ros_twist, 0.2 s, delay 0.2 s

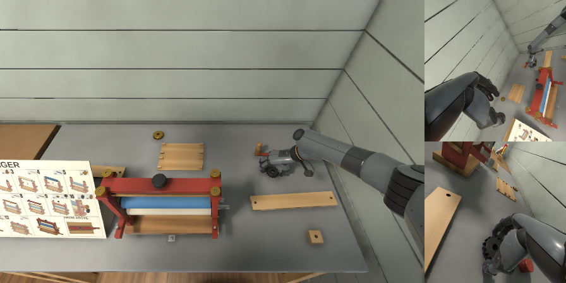R 582 -260 16, 0 0 -100, 35 94 0, 62, tips 17 7 123, 27 86 125, 6 85 124, -13 40 67. L 375 350 609, 1 0 -100, -82 57 -1, 37, tips 17 -20 124, 26 -74 125, 6 -74 125, -13 -40 67. Base. Head 0 50. Camera 126 0 770, 64 0 -77, 0 -100 0

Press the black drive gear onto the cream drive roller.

right_twist: {linear: {x: 0.000, y: 0.000, z: 0.000}, angular: {x: 0.00, y: 0.00, z: 0.00}}
right_gripper: {position: 0.040}
right_thumb: {thumb_x: 0.000, thumb_y: 0.047, thumb_z: 0.000}
right_index: {index_x: -0.005, index_y: -0.046, index_z: 0.000}
right_middle: {middle_x: 0.000, middle_y: -0.046, middle_z: 0.000}
right_ring: {ring_x: 0.000, ring_y: 0.000, ring_z: 0.000}
left_twist: {linear: {x: 0.000, y: 0.000, z: 0.000}, angular: {x: 0.00, y: 0.00, z: 0.00}}
left_gripper: {position: 0.037}
left_thumb: {thumb_x: 0.000, thumb_y: 0.000, thumb_z: 0.000}
left_index: {index_x: 0.000, index_y: 0.000, index_z: 0.000}
left_middle: {middle_x: 0.000, middle_y: 0.000, middle_z: 0.000}
left_ring: {ring_x: 0.000, ring_y: 0.000, ring_z: 0.000}
cmd_vel: {linear: {x: 0.000, y: 0.000}, angular: {z: 0.00}}
head: {pan: 0.00, tilt: 0.00}
